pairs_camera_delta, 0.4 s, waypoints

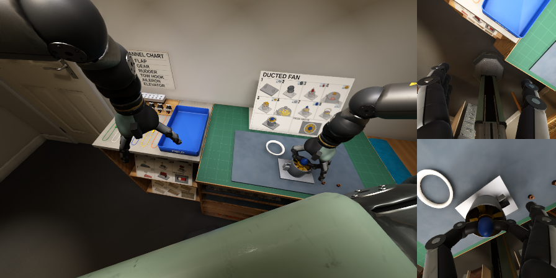R 392 98 599, 0 61 80, 76 52 -39, 20, tips 0 -21 128, 23 78 145, 0 17 130, -23 78 145. L -165 21 425, 0 61 79, 96 -22 17, 126, tips 0 76 145, 23 -74 147, 0 -74 147, -23 -74 147. Base. Camera 1470, 0 -61 -79

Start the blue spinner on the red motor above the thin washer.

R: position x=-1 y=+1 z=-1 rotation rx=-0.1 ry=+15.8 rz=+20.5 grip=-15 thumb thumb_x=+0 thumb_y=+5 thumb_z=-2 index index_x=+0 index_y=+0 index_z=+0 middle middle_x=+0 middle_y=-10 middle_z=-5 ring ring_x=+0 ring_y=+0 ring_z=+0 | L: position x=+0 y=+0 z=+0 rotation rx=+0.0 ry=-0.1 rz=+0.1 | base forward=+0 left=+0 turn_left=+0.0
